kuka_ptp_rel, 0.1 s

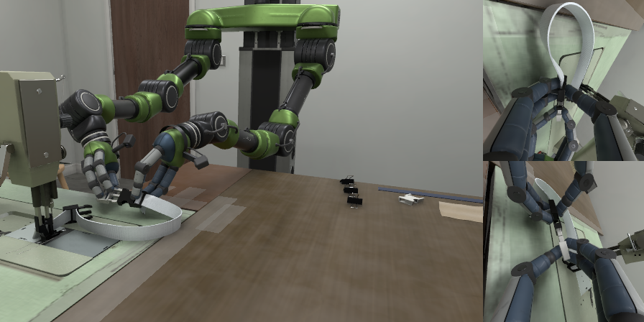R joints -2 62 33 35 -85 -24, 880 -40 43, 66 65 -38, 59 -13 80, 0, tips 0 -7 145, 12 9 146, -12 8 146. L joints -13 39 69 -13 -23 -155, 876 33 47, 69 -24 -68, 71 6 70, 1, tips 0 7 144, 12 -8 146, -12 -13 147. Torso joints 382. Camera 1416 436 280, -91 -33 -24, -35 94 3

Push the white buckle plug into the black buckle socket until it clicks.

R: GRIP(0.4)
L: GRIP(0.0)
